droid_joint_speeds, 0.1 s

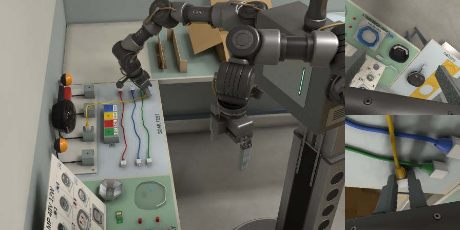R joints 71 63 -123 60 -65 13 -96, 293 -673 20, -40 -6 -91, 13 -99 0, 17. L joints 144 20 -135 84 -77 51 139, 540 275 538, 0 0 -100, 0 100 0, 110. Torso joints 859. Base. Camera 1126 1038 1397, -38 -68 -62, -87 48 1

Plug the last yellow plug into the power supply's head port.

[0.20, 0.14, 0.01, 0.21, -0.17, -0.10, 0.00, 1.00, 0.01, 0.01, 0.01, 0.02, 0.00, -0.01, 0.01, 0.00, 0.001, 0.000, 0.000, 0.00]
